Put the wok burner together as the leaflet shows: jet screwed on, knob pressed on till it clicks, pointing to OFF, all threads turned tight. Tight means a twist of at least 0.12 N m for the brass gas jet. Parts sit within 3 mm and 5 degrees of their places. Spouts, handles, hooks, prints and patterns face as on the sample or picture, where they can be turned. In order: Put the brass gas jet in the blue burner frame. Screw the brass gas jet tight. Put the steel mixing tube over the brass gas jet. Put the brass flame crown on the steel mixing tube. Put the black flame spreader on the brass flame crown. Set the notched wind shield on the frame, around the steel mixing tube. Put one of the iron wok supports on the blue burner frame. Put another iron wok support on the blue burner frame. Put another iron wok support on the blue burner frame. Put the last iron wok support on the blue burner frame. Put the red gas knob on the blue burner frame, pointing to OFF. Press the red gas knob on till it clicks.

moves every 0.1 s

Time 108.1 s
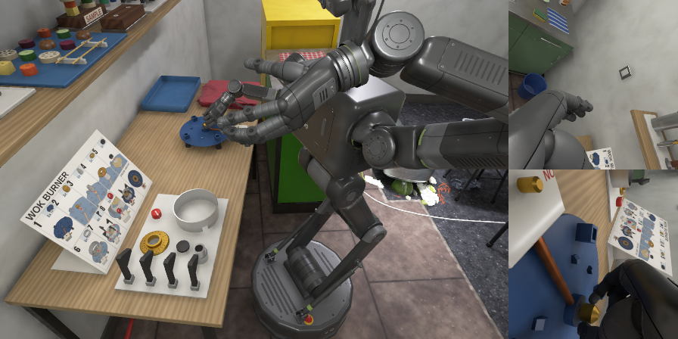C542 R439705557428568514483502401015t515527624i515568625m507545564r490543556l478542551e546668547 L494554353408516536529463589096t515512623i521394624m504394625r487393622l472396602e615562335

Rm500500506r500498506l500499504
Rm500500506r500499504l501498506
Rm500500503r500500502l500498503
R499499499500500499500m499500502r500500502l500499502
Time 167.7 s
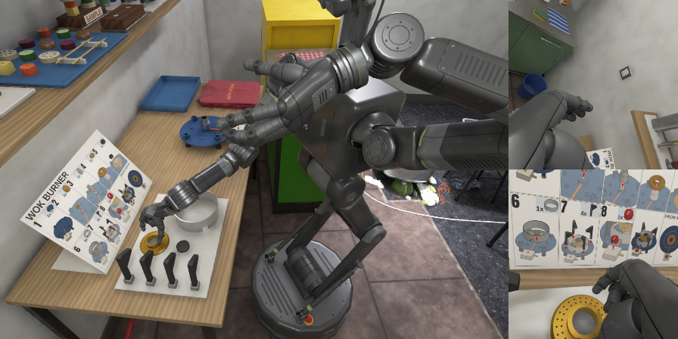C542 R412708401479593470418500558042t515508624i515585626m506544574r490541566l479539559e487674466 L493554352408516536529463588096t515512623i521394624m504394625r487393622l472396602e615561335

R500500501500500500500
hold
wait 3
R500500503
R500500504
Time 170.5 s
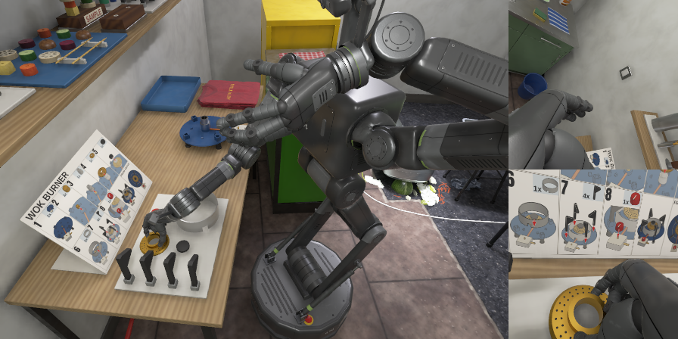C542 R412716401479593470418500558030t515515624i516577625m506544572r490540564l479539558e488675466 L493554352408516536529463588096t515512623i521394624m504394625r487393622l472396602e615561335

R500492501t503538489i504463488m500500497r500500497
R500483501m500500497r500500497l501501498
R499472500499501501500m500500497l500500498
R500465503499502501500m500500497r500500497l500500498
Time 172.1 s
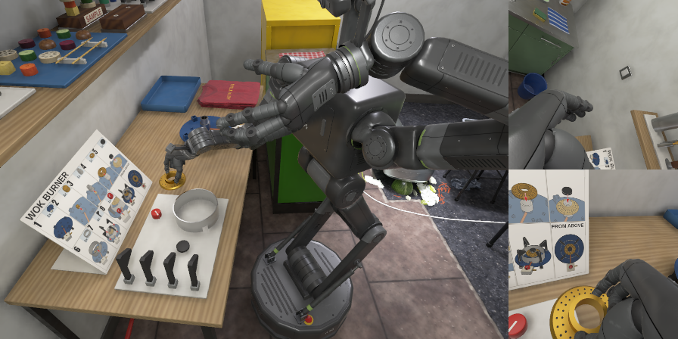C542 R421693458473593474432500573030t515516624i514577625m506545562r490543556l478541551e497682507 L493554353408516537529463588096t515512623i521394624m504394625r487393622l472396602e615562335

R510492559500505500500e519496542
R510492559501505500500e521494541
R510492559500506500500e522492540
R510493559500506500500
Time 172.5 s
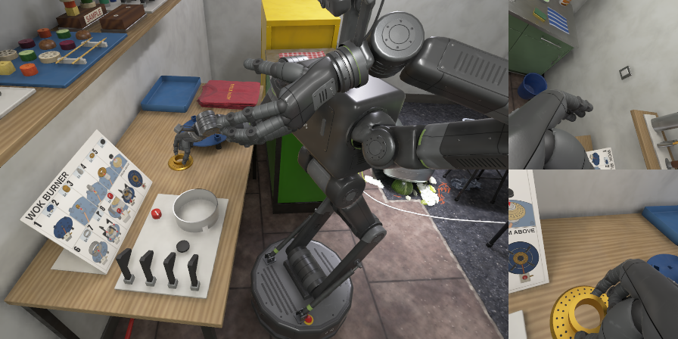C542 R425690481471593476437500578030t514516624i514577625m506545562r489543556l478541551e505680523 L493554353408516537529463588096t515512623i521394624m504394625r487393622l472396602e615562335

R510493558500505500500
R510492558501505500500
R510492558501505500500
R510492558501506499500e529486529
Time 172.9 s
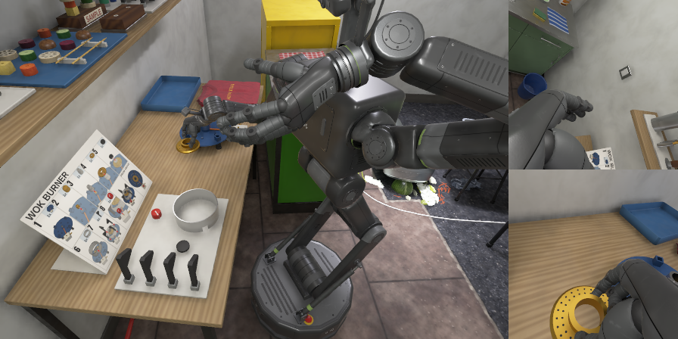C542 R429688505470593478442500582030t514516624i514577625m506545562r489543556l478541551e516676537 L494554353408516537529463588096t515512623i521394624m504394625r487393622l472396602e615562335

R510492558500505500500e529486525
R510492558500505500500e529487521
R510493558500505500500e529489516
R510492558501506500500e526489513
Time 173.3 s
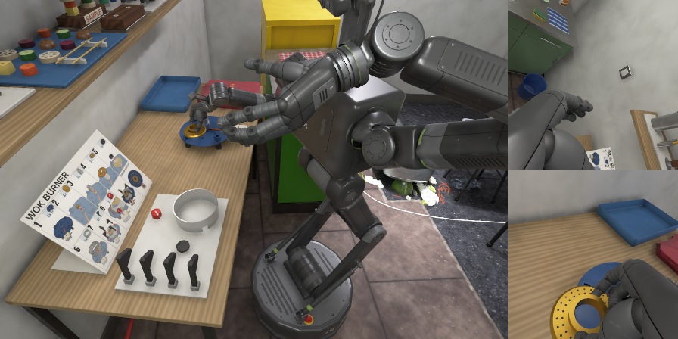C542 R432686528469593480448501585030t514516624i514577625m506545562r489543556l478541551e528671545 L494554353408516536529463589096t515512623i521394624m504394625r487393622l472396602e615562335

R510492557501506500500e523490510
R509493555501506500500e520492508
R508495550500505500500e516493506
R507498543500505500500e514494504
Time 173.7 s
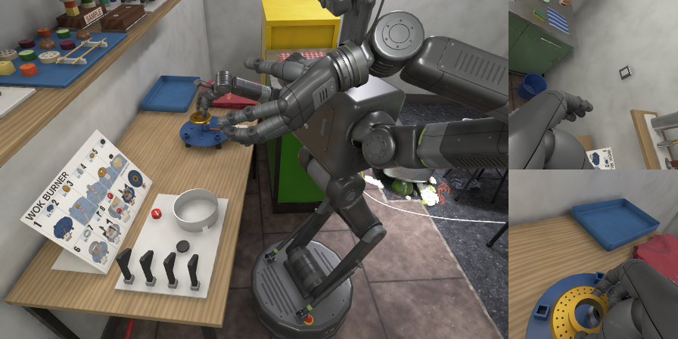C542 R436684548467593482454501589030t514516624i514577625m506545562r489543556l478541551e536668549 L494554353408516536529463589096t515512623i521394624m504394625r487393622l472396602e615562335

R505505527
R502511513501502500500
R501510503
R500503499501501500500
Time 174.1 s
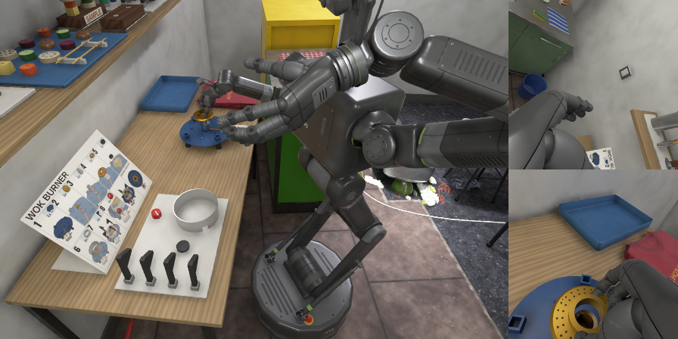C542 R437687558467593483457501590030t514516624i514577625m506545562r489543556l478541551e539668548 L494554353408516536529463589096t515512623i521394624m504394625r487393622l472396602e615561335

hold
R499498498
hold
R500499499
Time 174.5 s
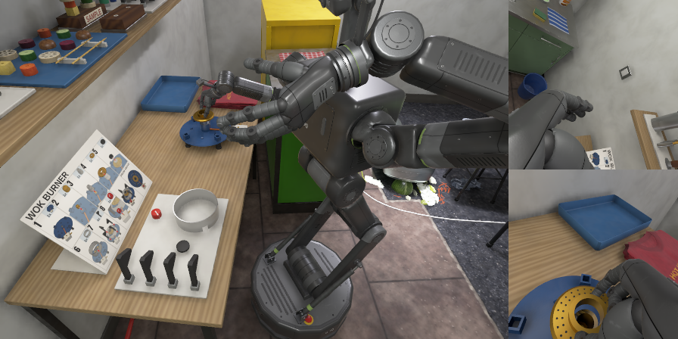C542 R437688558467593484458501591030t514516624i514577625m506545562r489543556l478541551e539668548 L494554353408516536529463589096t515512623i521394624m504394625r487393622l472396602e615561335

R501501498500500501500
R501503497499501501500
R501504497499501501500
R500503498
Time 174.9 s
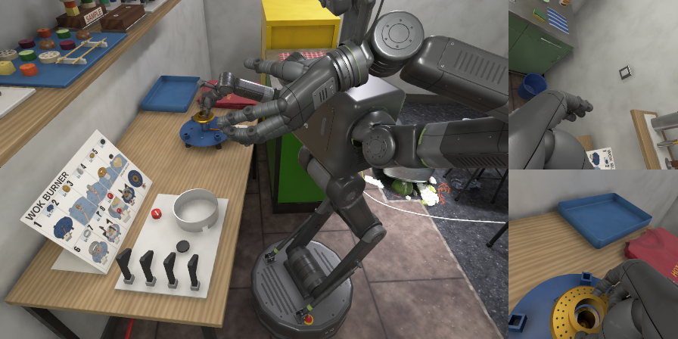C542 R438689557465592483458501591030t514516624i514577625m506545562r489543556l478541551e540669547 L494554353408516536529463589096t515512623i521394624m504394625r487393622l472396602e615561335

R500504498
R500505498
R499498499
hold
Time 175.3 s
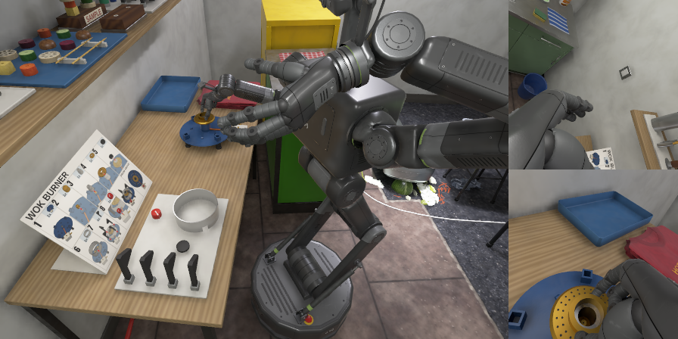C542 R438691557466592483458501591029t515516624i514577625m506545562r489543556l478541551e541669546 L494554353408516536529463589096t515512623i521394624m504394625r487393622l472396602e615561335

R499493500
hold
hold
hold
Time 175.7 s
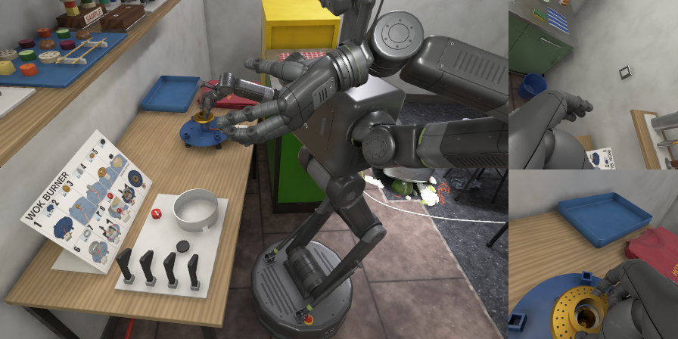C542 R438689557465592483458501591029t514516624i514577625m506545562r489543556l478541551e540669547 L494554353408516536529463589096t515512623i521394624m504394625r487393622l472396602e615561335

hold
R499500498
R500502498
R500503499
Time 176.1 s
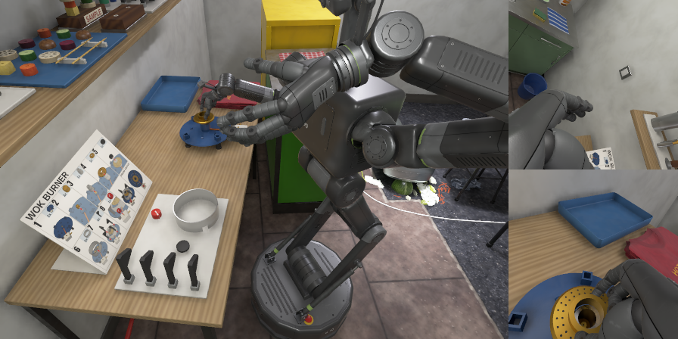C542 R438690557465592483458501591029t514516624i514577625m506545562r489543556l478541551e540669546 L494554353408516536529463589096t515512623i521394624m504394625r487393622l472396602e615561335

R500503499
R500503499
R500503499
R500503499
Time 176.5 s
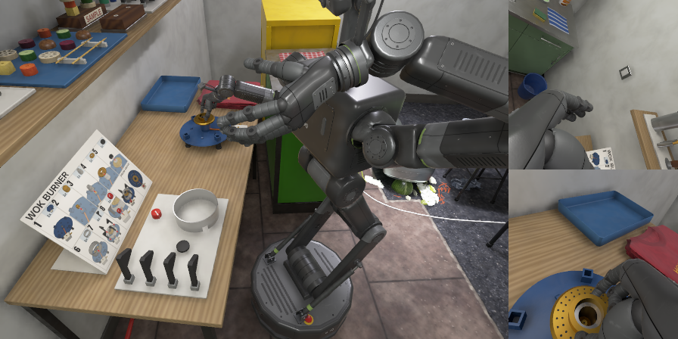C542 R438692557465592483458501591029t514516624i514577625m506545562r489543556l478541551e541670546 L494554353408516536529463589096t515512623i521394624m504394625r487393622l472396602e615561335

R499503499
R499503499
R499503499
R500503499
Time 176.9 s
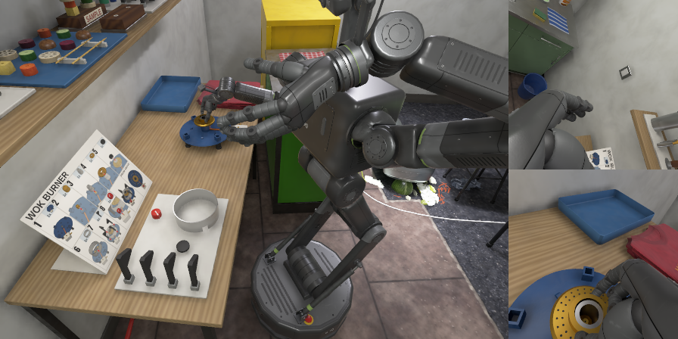C542 R438694557465592483458501591029t514516624i514577625m506545562r489543556l478541551e541670545 L494554353408516536529463589096t515512623i521394624m504394625r487393622l472396602e615561335

R500503499
R500503499
R500503499
R500503499
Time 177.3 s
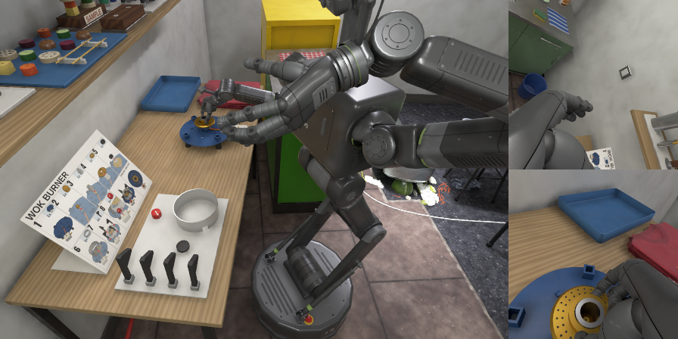C542 R438696557465592483458501591029t514516624i514577625m506545562r489543556l478541551e542671544 L494554353408516536529463589096t515512623i521394624m504394625r487393622l472396602e615561335

R500503499500500500500
hold
hold
Rt502530492i505469492
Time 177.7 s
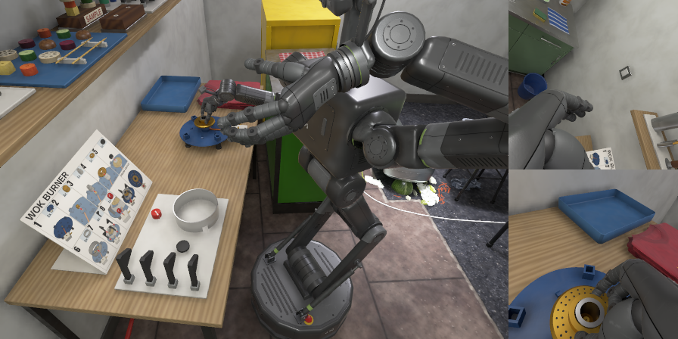C542 R438696557464592483458500591029t515516624i514577625m506545562r489543556l478541551e542671544 L494554353408516536529463589096t515512623i521394624m504394625r487393622l472396602e615561335

R499503499t501512498i502488498
Rt500499500i499500500
R499501499i498501500
R500493499500499499500t499499500i499501500
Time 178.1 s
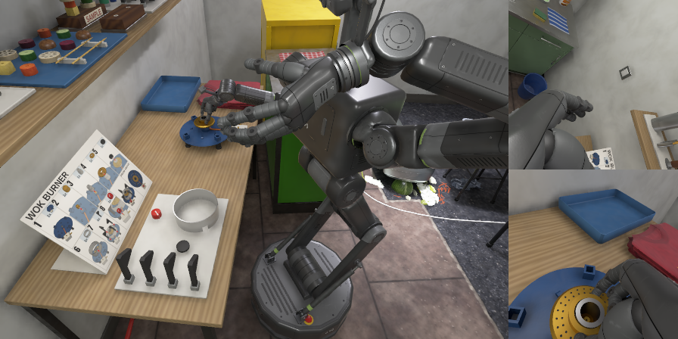C542 R438696557465592483458500591033t515514624i514579625m506545562r489543556l478541551e542671544 L494554353408516536529463589096t515512623i521394624m504394625r487393622l472396602e615561335

R500485497500498499500t500499500i500502500
R499484486500496500500t500495500i500504500m500500501r500500501l500500501e499494507
R499489473500493500500t501492500i501508500m500499505r500500503
R499496461500488500500t501494500i501505500m500499506r500499503l501498505
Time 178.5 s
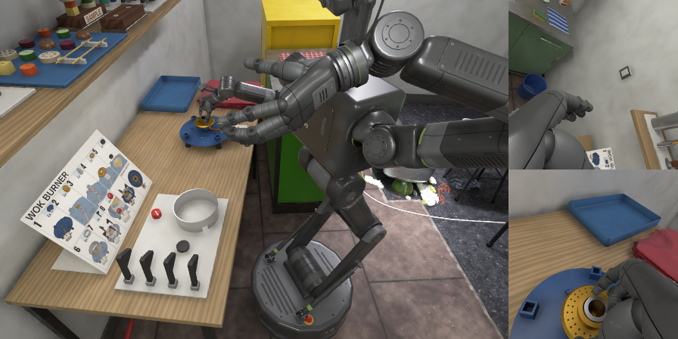C542 R438691550466592481452500588041t515508624i514586625m506544566r490542558l478541552e541669546 L494554353408516536529463589096t515512623i521394624m504394625r487393622l472396602e615561335

R498499455500483500500t501498500i501501500m500500506r500498506l501499503
R498502448500481499500m500500506r500499504l501497504
R498503444500481499500t500501500m500500505r500500504l501498503e497499502
R497503441500481500500m500500504r500500502e493500502
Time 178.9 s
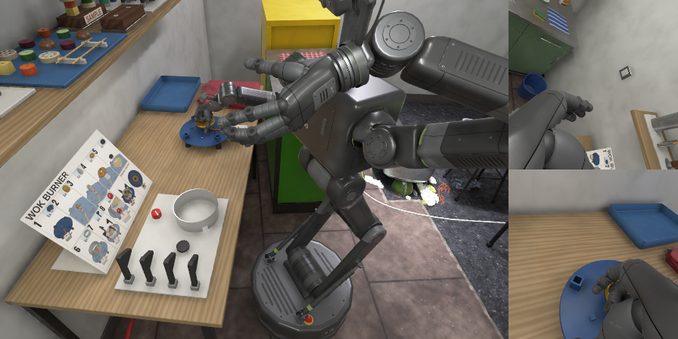C542 R438692529473593474431501573042t516508624i515585625m506544573r490541563l479538557e541670546 L494554353408516536529463589096t515512623i521394624m504394625r487393622l472396602e615561335

R497503441500481500500m500500502r500500502l500500502e490501501
R497502441500482500500r500500502e486503498
R498503441500482499500r500500502e482504497
R498503440500482500500l501501501e479505496
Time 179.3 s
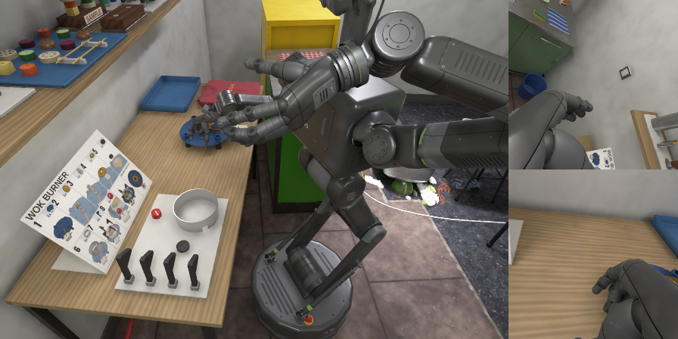C542 R437693509479593469417500556041t515508624i515585625m506544574r490541565l478538559e535671545 L494554353408516536529463589096t515512623i521394624m504394625r487393622l472396602e615561335

R498504440500481500500r500499501
R497503440500482500500
R497503440499482499500
R497503441500482499500
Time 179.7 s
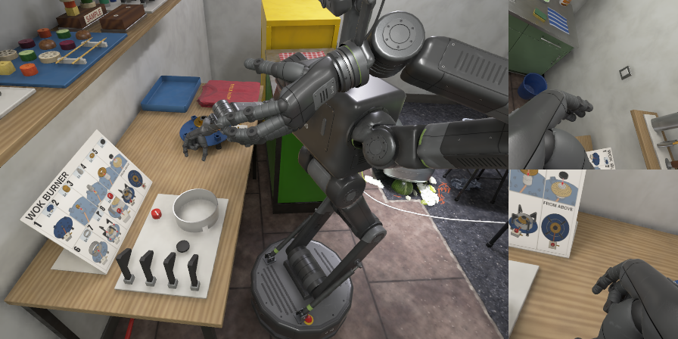C542 R437695482489593465405501531041t515508624i515585625m506544574r490540566l479539560e525674542 L494554353408516536529463589096t515512623i521394624m504394625r487393622l472396602e615561335

R497503440500481500500
R498503441500482500500
R498503440499481500500
R498503440500482500500
